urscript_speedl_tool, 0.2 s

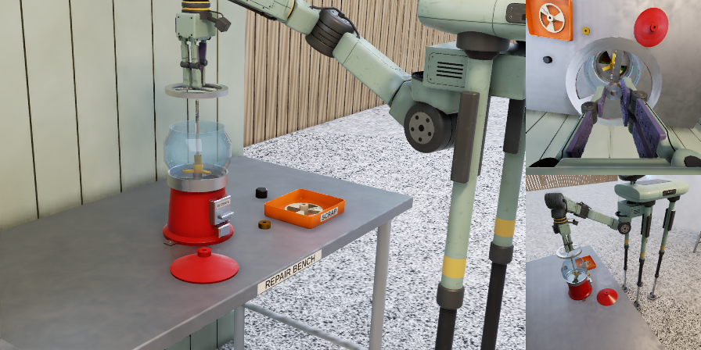R -145 268 1575, 0 100 0, -50 0 -87, 22. Base. Camera 645, 1 30 95, 100 -2 0

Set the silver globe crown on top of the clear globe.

speedl(in_tool([0.001, -0.010, 0.052, 0.00, 0.00, 0.00]), a=5)
rq_move(252)
set_base([0.000, 0.000, 0.00])
